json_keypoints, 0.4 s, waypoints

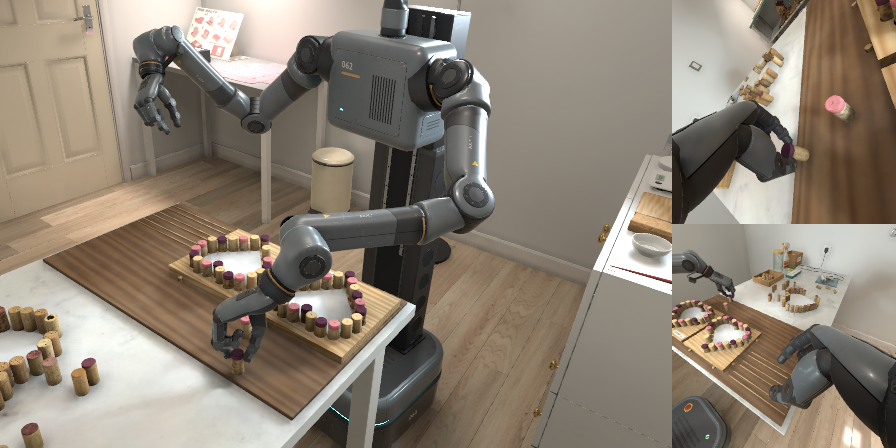R 439 -391 252, -26 43 -87, 94 34 -11, 21, tips 17 21 124, 26 73 125, 6 44 75, -13 40 67. L 703 216 53, 22 13 -97, -66 75 -5, 9, tips 17 -27 123, 25 -62 125, 6 -44 75, -13 -41 67. Base. Camera 1107 771 675, -67 -58 -47, -68 74 6
{"right": {"points": [469.6, -442.5, 356.2, 419.7, -398.0, 254.4, 457.9, -384.3, 249.9], "thumb": [16.6, 20.9, 123.6], "index": [25.8, 72.5, 125.4], "middle": [5.6, 43.8, 74.9], "ring": [-13.1, 40.1, 66.7]}, "left": {"points": [676.7, 200.4, 169.0, 693.5, 227.4, 52.4, 712.9, 205.5, 53.8], "thumb": [16.8, -27.1, 123.4], "index": [24.8, -61.9, 125.4], "middle": [5.6, -43.9, 74.8], "ring": [-13.1, -40.5, 66.7]}, "base": [0.0, 0.0, 0.000]}

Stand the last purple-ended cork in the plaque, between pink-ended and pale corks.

{"right": {"points": [468.8, -443.0, 356.0, 418.8, -398.6, 254.2, 457.3, -384.8, 249.7], "thumb": [17.0, 20.8, 123.7], "index": [25.5, 72.6, 125.4], "middle": [5.6, 43.8, 75.0], "ring": [-13.3, 39.9, 66.0]}, "left": {"points": [666.7, 193.8, 195.3, 686.3, 216.0, 78.6, 699.6, 201.1, 79.7], "thumb": [17.8, -36.3, 121.3], "index": [23.8, -52.6, 122.0], "middle": [5.6, -43.9, 71.8], "ring": [-13.1, -40.5, 63.7]}}
